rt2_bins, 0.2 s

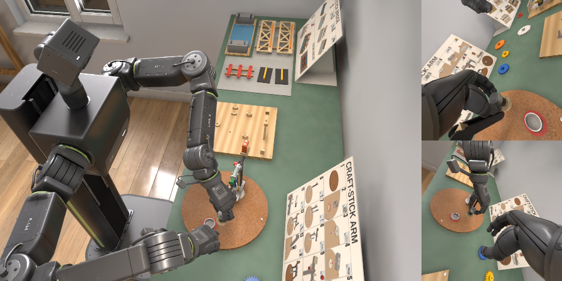R 483 -306 226, 0 0 -100, 56 83 0, 31, tips 13 17 104, 20 61 105, 5 60 105, -8 34 56, -18 33 50. L 501 -153 117, 3 0 -100, -78 63 -2, 20, tips 13 -23 105, 19 -56 105, 5 -55 105, -9 -36 47, -18 -35 43. Base. Camera 604 -599 1014, -16 62 -77, 98 20 -5

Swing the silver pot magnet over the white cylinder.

0 128 128 128 128 128 128 156 128 128 128 128 128 128 128 128 128 128 128 128 128 128 128 128 128 124 128 128 128 240 128 128 128 128 128 128 128 128 128 128 128 128 128 128 128 128 128 128
